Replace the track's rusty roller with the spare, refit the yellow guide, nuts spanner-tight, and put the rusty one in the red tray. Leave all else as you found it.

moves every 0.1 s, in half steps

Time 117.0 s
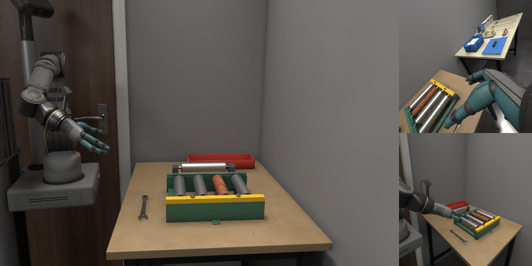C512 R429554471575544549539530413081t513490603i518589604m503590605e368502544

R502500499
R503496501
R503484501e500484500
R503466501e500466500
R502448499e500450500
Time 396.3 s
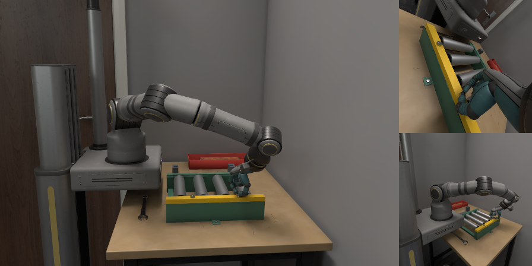C512 R528598477500600500447500585005t515526591i515549592m505537554e471527464

R502502500500466500500t500496500i499504500
R500500500500432500500t499493500i499510499m500499503
R498500502500398500500t499495500i499508499m500500505
R498500500500372500500t499498500m500500505
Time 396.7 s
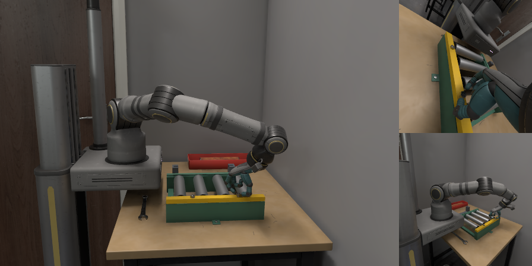C512 R528598477501600500420500559015t515519591i514558592m505537557e475528467

R498500500500358500500m500500505
R498498500500352502500m500500504
R498498500498350502500
R500498500498350502500e492460511
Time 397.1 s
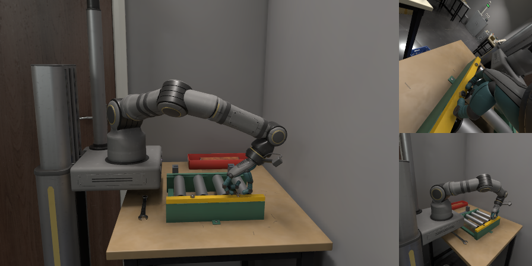C512 R528598477500600500402500483015t514520591i514558592m505537562e481525473

R500498498500352500500
R500498498500352500500
R500498498500352500500
R500500498500350502500e441440486
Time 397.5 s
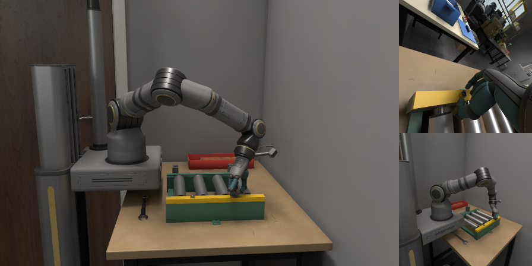C512 R528598476501600500445501416015t514520591i514559592m505537562e476517473

R500500498500350502500
R500500498500350502500e416444478
R500498498498350500500
R500498500500350500500e394454477
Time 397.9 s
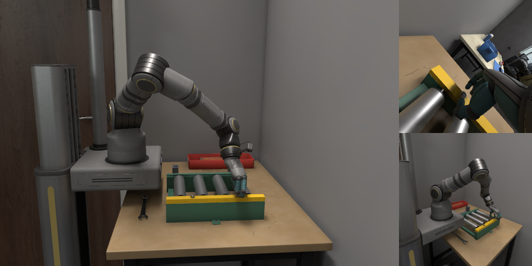C512 R528598476500600500525500403015t514520591i514559592m505537562e464507470

R500500502500352500500
R500500502500352500500e393474483
R502500502500352500500
R502500500500362500500
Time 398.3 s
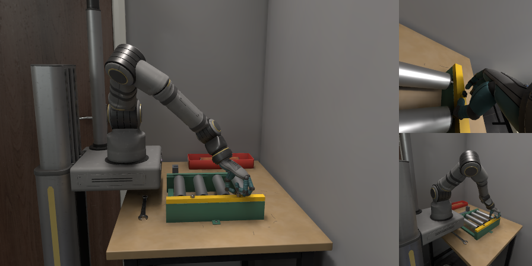C512 R528598476499600500588501452015t514520591i514559592m505537562e448502468

R502500500500384498500
R502502498502404498500
R506498497503418496500
R510490497501408496500
